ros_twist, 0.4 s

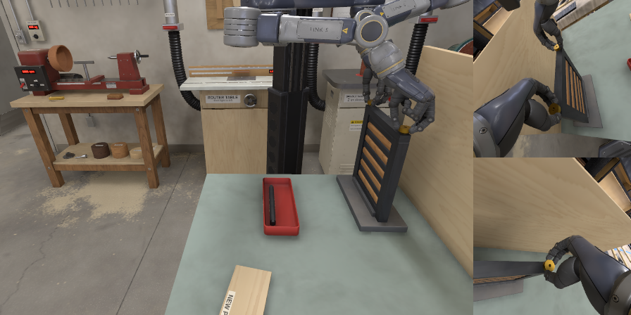R 574 -149 314, 0 0 -100, 85 52 0, 19, tips 14 29 124, 24 63 126, 5 62 124, -10 41 57, -21 40 52. L 382 -41 312, 0 0 -100, -100 7 0, 18, tips 16 -28 124, 23 -60 125, 6 -62 125, -9 -40 58, -21 -40 53. Base. Camera 974 -790 578, -80 37 -47, 44 90 -3

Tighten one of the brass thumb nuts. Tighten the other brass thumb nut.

right_twist: {linear: {x: 0.001, y: -0.002, z: -0.001}, angular: {x: 0.00, y: 0.01, z: -1.52}}
right_gripper: {position: 0.004}
right_thumb: {thumb_x: 0.000, thumb_y: 0.000, thumb_z: 0.000}
right_index: {index_x: 0.000, index_y: 0.000, index_z: 0.000}
right_middle: {middle_x: 0.000, middle_y: 0.000, middle_z: 0.000}
right_ring: {ring_x: 0.000, ring_y: 0.000, ring_z: 0.000}
right_little: {little_x: 0.000, little_y: 0.000, little_z: 0.000}
left_twist: {linear: {x: -0.002, y: -0.002, z: 0.000}, angular: {x: 0.01, y: -0.01, z: -1.52}}
left_gripper: {position: 0.004}
left_thumb: {thumb_x: -0.005, thumb_y: 0.002, thumb_z: 0.000}
left_index: {index_x: 0.000, index_y: 0.000, index_z: 0.000}
left_middle: {middle_x: 0.000, middle_y: 0.000, middle_z: 0.000}
left_ring: {ring_x: -0.002, ring_y: -0.002, ring_z: -0.004}
left_little: {little_x: -0.002, little_y: -0.005, little_z: -0.005}
cmd_vel: {linear: {x: 0.000, y: 0.000}, angular: {z: 0.000}}
